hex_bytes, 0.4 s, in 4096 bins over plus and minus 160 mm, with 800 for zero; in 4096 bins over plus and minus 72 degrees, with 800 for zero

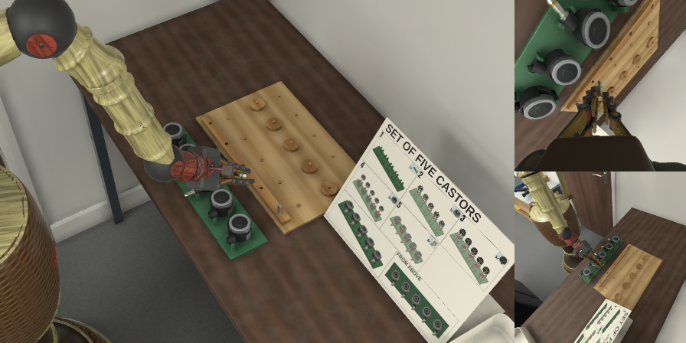R -42 1383 1136, 56 70 45, 8 -58 81, 9. Base. Camera 1491, 0 77 64, 100 1 0

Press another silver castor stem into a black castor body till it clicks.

9066905F38187D9C91FFF800800800
